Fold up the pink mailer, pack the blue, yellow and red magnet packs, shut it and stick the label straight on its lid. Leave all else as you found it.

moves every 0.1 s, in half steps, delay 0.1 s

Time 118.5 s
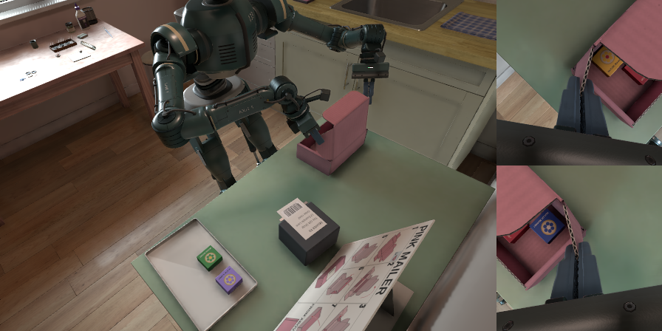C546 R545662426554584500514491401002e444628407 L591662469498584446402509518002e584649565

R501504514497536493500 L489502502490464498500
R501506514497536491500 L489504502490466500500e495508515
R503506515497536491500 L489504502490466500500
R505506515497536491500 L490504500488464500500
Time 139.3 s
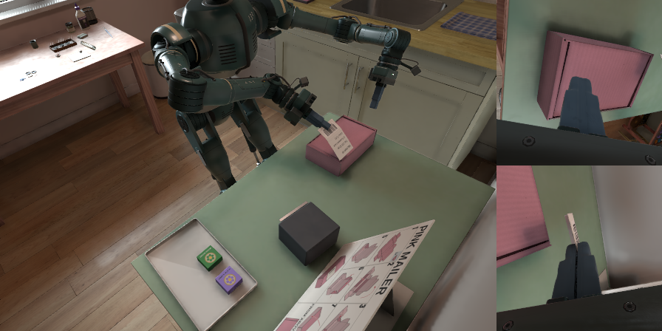C546 R552658435579546458534412467000e458605410 L596665467472586457439450438000e589638559

R537512588498504498500e593520547
R525534565498502498500e568536539
R511556539e547544531
R503564519
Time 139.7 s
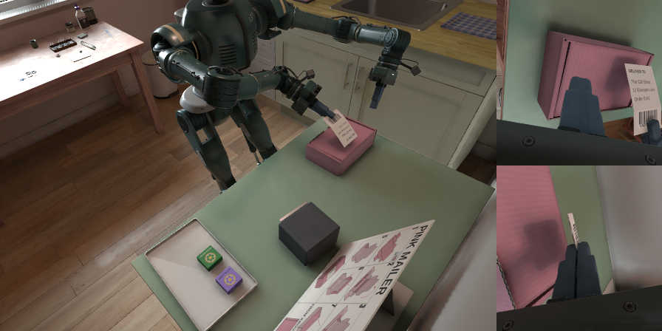C546 R559664454578544456532411467000e477610419 L596665467472586457439450438000e589638559

R499558508500500500500
R498536502
hold
R498500500
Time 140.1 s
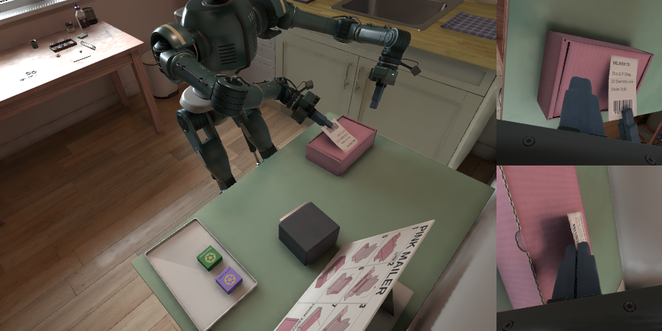C546 R559673456578544455532411467000e481618422 L596665467472586457439450438000e589638559

hold
R500500500
hold
R502504500 L488504486502500498500
R504510503500498500500 L469512460505500495500
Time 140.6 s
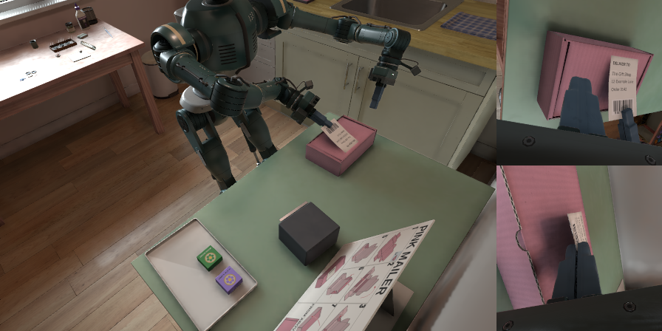C546 R559673456578544455532411467000e481618422 L596665467472586457439450438000e589638559

R504516503500496500500 L454520439507500493500
R502518500 L451520434508500491500
R502514500 L453520435508500491500
L451524436507500493500
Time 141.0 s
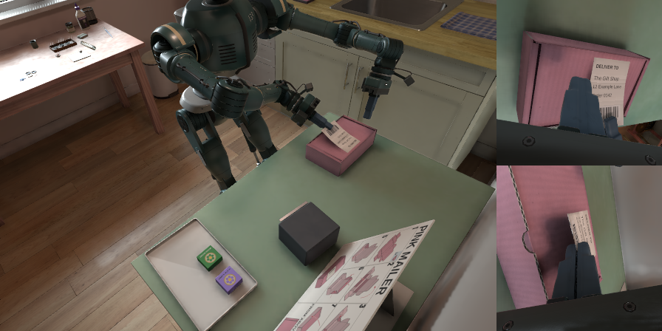C546 R560676456579544457532411468000e481620422 L589668458476589461437455436000e587639548

R500502500 L450530442505500493500
L450540450503500494500
L459542466
L478532486
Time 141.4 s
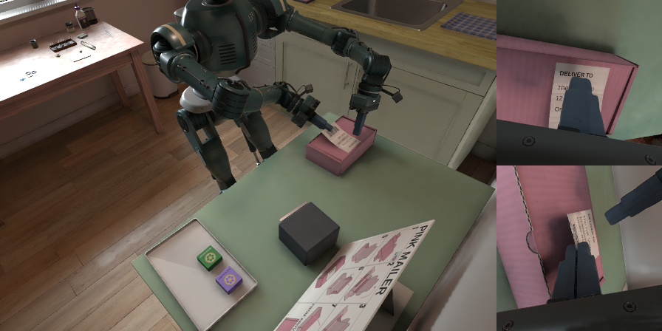C546 R560677456579544457532411468000e481620422 L577675443481592466435462434000e583641535

L491522496
L494518501
R500498500500500500513 L494514501
hold
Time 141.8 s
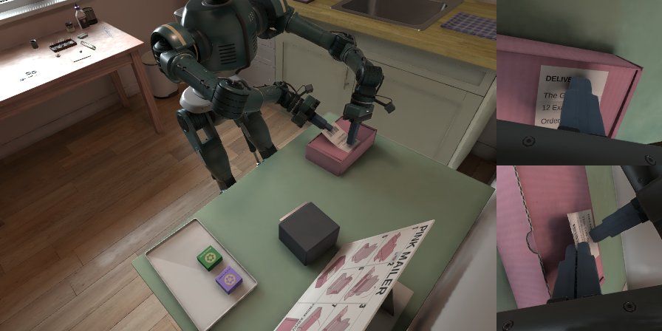C546 R560677456579544457532411468000e481620422 L574681441481592466435462434000e581644534

hold
hold
R500498500
hold
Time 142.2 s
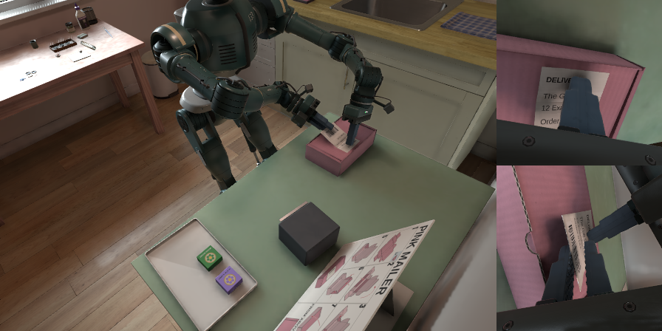C546 R560677456579544457532411468013e481620422 L573681441481592466435462434000e581644534

R495498503
R488496512
R482496519e507494505
R482496519
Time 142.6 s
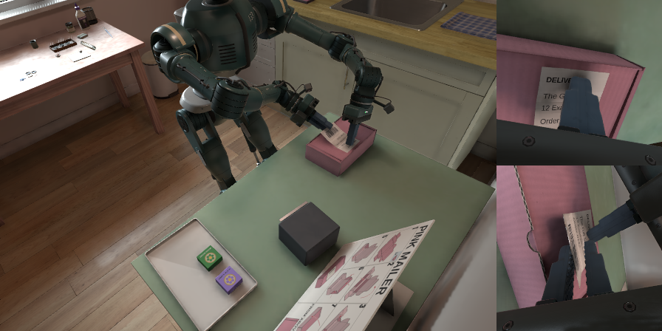C546 R559676457579544457532411468013e481620422 L573681441481592466435462434000e581644534

R473486505502498500500 L500496502
R455472480503496505500 L498482502
R445460457506492509500 L485476514
R445460445510490512500 L465482534
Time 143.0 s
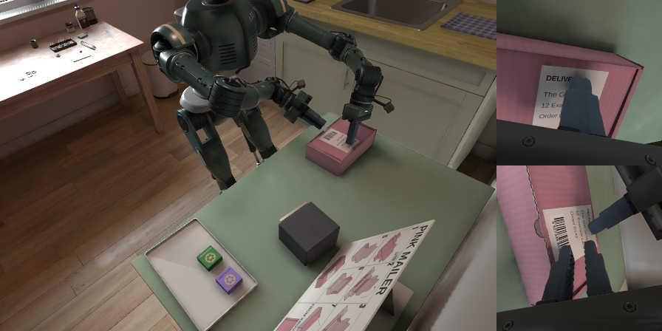C546 R552673458579546458534412467013e478617419 L573680442481592466435462434000e581643534

R448462440512488514500e387438451 L464500540e512506535
R448464438512488514500e379436464 L480514523e506504521
R449464436512488514540 L493524505
R450464438514488515540 L498526500
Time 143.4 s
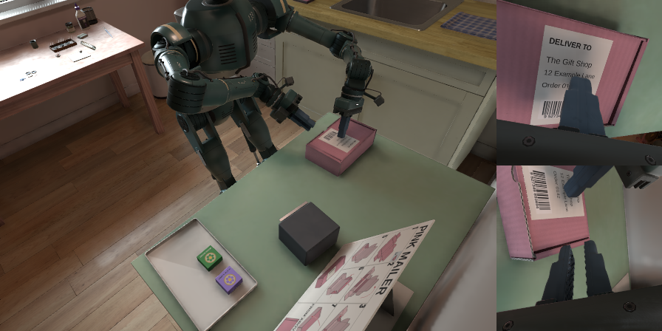C546 R540664445577556469545418464013e454604409 L567679448481592466435462434000e583644540

R462472454510490512540 L498508502
R482484478505496505534 L497480504
L485472516
L465480536
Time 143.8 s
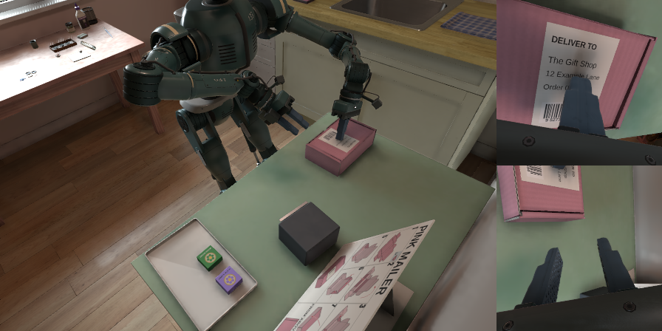C546 R532658436574563478554424462043e434596407 L566680448481592466435462434000e583645540

L460500540
L480514523
L495524505
L500524500
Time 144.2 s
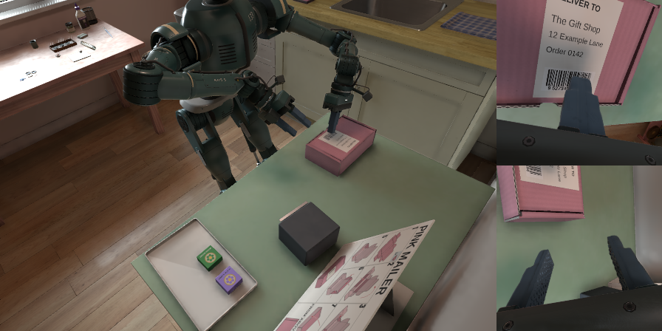C546 R533658436574564478554424462059e434596407 L560679454481592466435462434000e584646545

L498510500
L500486500
L513458506500500500540
L537434521500500500540
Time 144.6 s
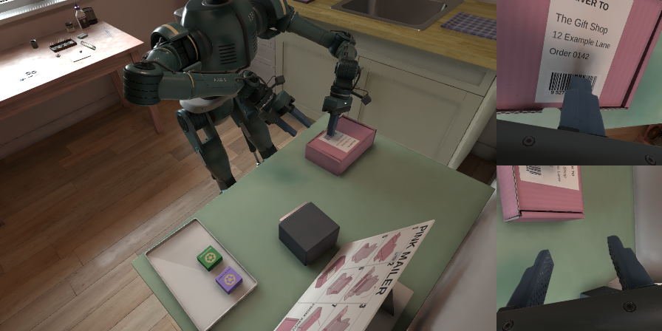C546 R533658435574564478554425462059e434596407 L560681455481592466435462434000e584647545

L559430535500500500540
L575440544500500500540
L583452548502500500540
L585456548502500500534
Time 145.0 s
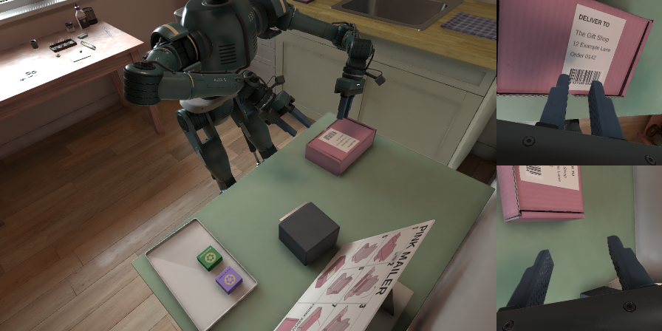C546 R533658435574564478554424462059e434596407 L572667461481592466435462434026e587640551

L567464536
L531484518
hold
hold
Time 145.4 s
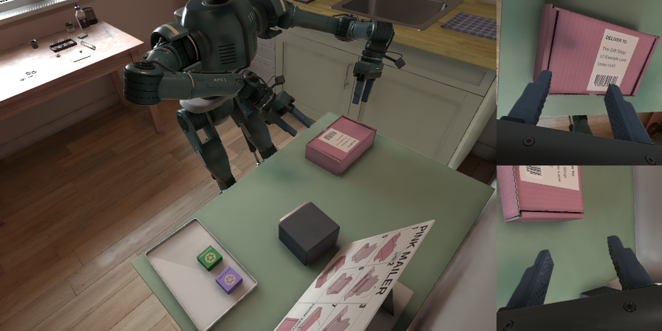C546 R533658436574564478554424462059e434596407 L585660469481592466435462434058e589636558

hold
hold
hold
hold
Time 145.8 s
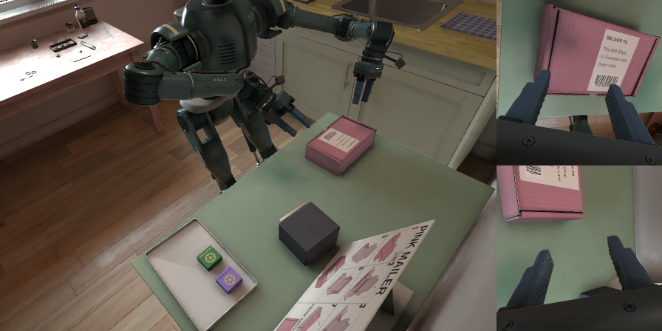C546 R533658435574564478554425462059e434596407 L585660469481592466435463434060e589636558

hold
hold
hold
hold
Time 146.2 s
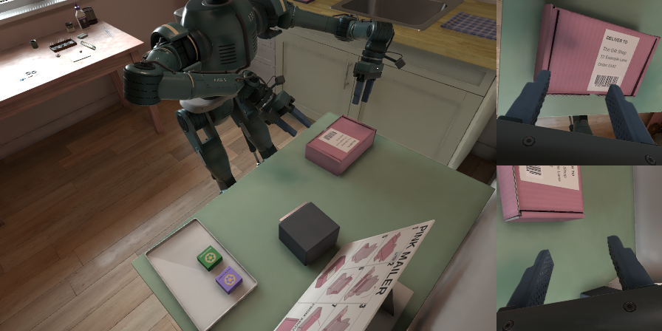C546 R533658435574564478554425462059e434596407 L585660469481592466435463434060e589636558

done
